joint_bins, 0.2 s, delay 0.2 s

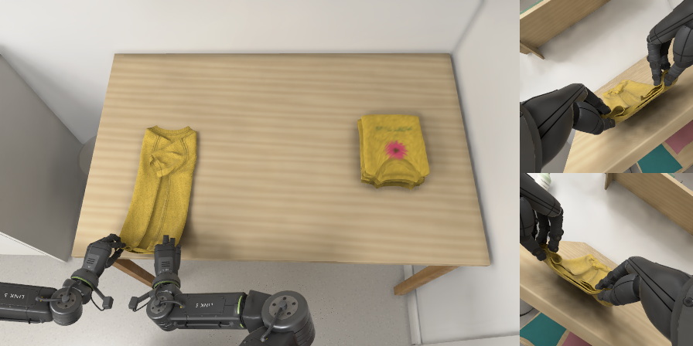R joints 68 39 -110 123 -14 -73 112, 484 -49 870, 46 22 -86, 87 6 49, 0, tips 12 35 105, 23 43 106, 3 53 105, -11 48 102, -23 43 92. L joints 68 42 -110 124 -15 -72 112, 481 67 869, 46 -22 -86, -87 6 -48, 3, tips 12 -34 104, 17 -47 107, 4 -52 104, -10 -43 101, -23 -44 91. Torso joints 718. Base. Camera 239 -361 1952, 40 6 -91, 6 -100 -4

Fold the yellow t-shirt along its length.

136 130 135 132 146 129 121 0 128 129 127 128 127 127 128 128 128 129 128 127 128 128 128 136 130 135 131 145 130 121 0 128 128 128 128 128 128 128 128 128 128 128 128 128 128 128 128 128 128 128
